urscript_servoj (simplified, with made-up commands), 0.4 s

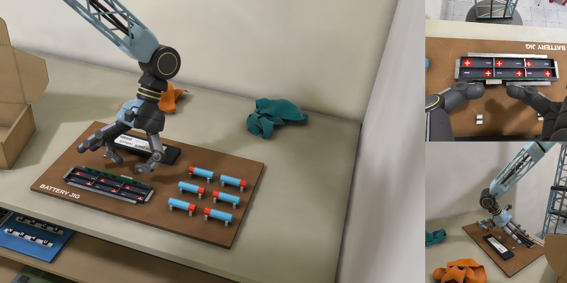R joints -13 105 -44 68 -115 -69 52, 577 -127 56, -52 16 -84, 17 98 8, 34, tips 0 -31 157, 30 120 160, 0 27 160, -30 121 160. Torso joints 931. Camera -275 -498 839, 78 14 -61, 21 -98 4
servoj([-0.2251, 1.8364, -0.7673, 1.1794, -2.0113, -1.2028, 0.9085])
rq_move(198)
set_thumb([0.000, -0.031, 0.157])
set_index([0.030, 0.120, 0.160])
set_middle([0.000, 0.027, 0.160])
set_ring([-0.030, 0.121, 0.160])
set_torso([0.931])

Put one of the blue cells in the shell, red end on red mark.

servoj([-0.2979, 1.7119, -0.7235, 1.4529, -1.8577, -0.9702, 0.7201])
set_thumb([0.000, -0.030, 0.157])
set_index([0.030, 0.124, 0.157])
set_ring([-0.030, 0.125, 0.157])
